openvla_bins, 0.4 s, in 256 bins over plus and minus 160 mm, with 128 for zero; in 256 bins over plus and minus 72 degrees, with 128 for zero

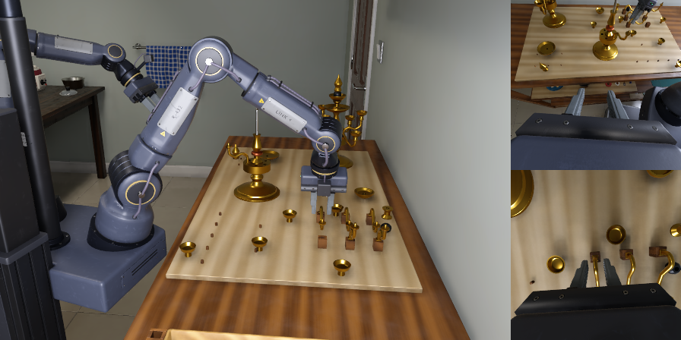R 171 100 1197, 3 81 59, 99 4 -9, 28. L -288 -178 1434, 66 74 11, -25 35 -90, 42. Base. Camera 581, 0 -93 -36

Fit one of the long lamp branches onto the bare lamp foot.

128 129 128 128 128 128 1 128 128 128 128 128 128 98 128 128 128
